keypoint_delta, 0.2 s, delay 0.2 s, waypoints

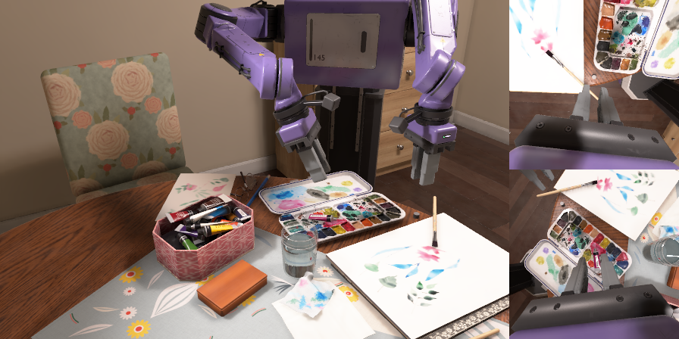R 117 423 789, 41 90 -15, -34 -1 -94, 26. L 331 446 797, 0 100 -1, -30 1 95, 18. Camera 549, -2 46 89, 100 4 0

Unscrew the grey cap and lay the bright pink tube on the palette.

R498487500500500502500500502 L500487499500500502500500502
